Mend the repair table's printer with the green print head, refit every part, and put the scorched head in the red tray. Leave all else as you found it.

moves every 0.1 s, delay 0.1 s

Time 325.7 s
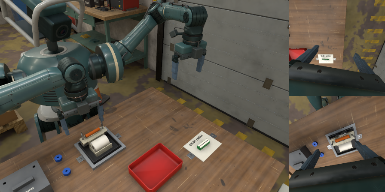C536 R452625376499600500578501562110e392581332 L542600419500600500587500548110e517558489

R503502504
hold
R500500500
R500503500
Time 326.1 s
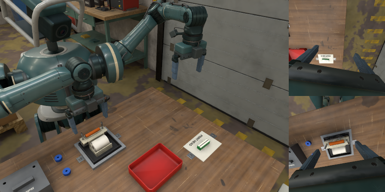C536 R453626378500600500574500567110e393582333 L542600419500600500587500548110e517558489

R499516501
R497530502
R497535502
R499532501
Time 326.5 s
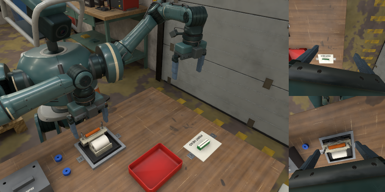C536 R453636379500600500574500567110e393587331 L542600419500600500587500548110e517558489

R500525500499500500500
R500518500
R500509500
R500503500
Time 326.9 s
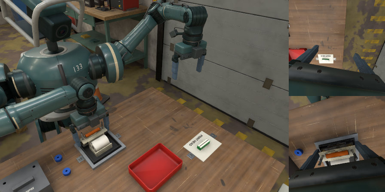C536 R453644379500600499574500567110e394591331 L542600419500600500587500548110e517558489

hold
hold
R500500500500500500460
R500500500500500500460
R500500500500500500460
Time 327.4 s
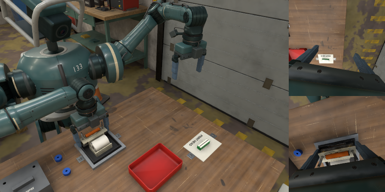C536 R453644379500600499574500567100e394591331 L542600419500600500588500548110e517558489

R500500500500500500460
R500500500500500500490
R500500500500500500490
R500500500500500500490
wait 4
R500494500
R500487500
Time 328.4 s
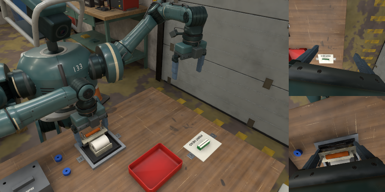C536 R452644379500600500574500567099e394591331 L542600418500600500587500548110e517558489

R500482500
R500480500
R500477500
R500474500
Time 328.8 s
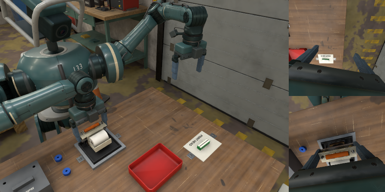C536 R452637379500600500574500567099e393588331 L542600419500600500587500548110e517558489

R500473500
R500474500
R500484500
hold
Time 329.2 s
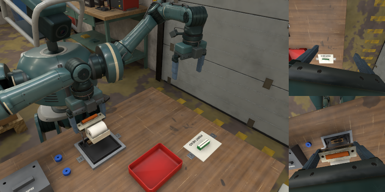C536 R452626379500600499574500567099e393582333 L542600419500600500587500548110e517558489

hold
R500500500
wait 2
L500500501
R500499500 L500501502499499501500
L500502504499498501500
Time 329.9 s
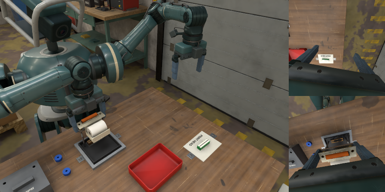C536 R452626379500600500574500567099e393582333 L542600419500600499587500549110e517559489

L501503506498497501500
L501503507498496502500
L500504508497495503500
L499505509497495503500
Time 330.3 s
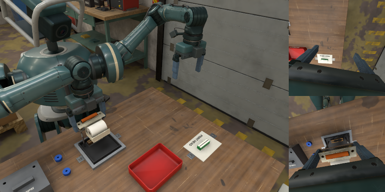C536 R452626379500600500574500567099e393582333 L542602422497600496584505554110e517562493

L499506509497495503500
L499507509496494504500
L498509509496494505500
L497510508496494506500
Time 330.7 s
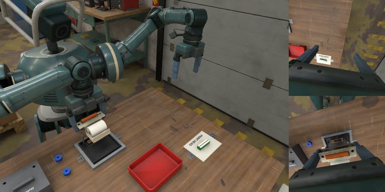C536 R452626378500600500574500567099e393582333 L542604425493599490580511559110e517566497

L495511506495494506500
L494513504495494506500e502521513
L492514502495495507500e505525511
L491514500495496508500e506526508
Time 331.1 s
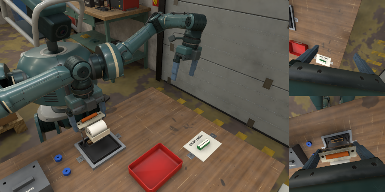C536 R452626379500600500574500567099e393582333 L539610428484597481572525565110e518577504

Re499497501 L489513497495497508500e507526506
L487513494496497508500e507526504
L485513492496498508500e509527500
L483512489496500508500e510526497
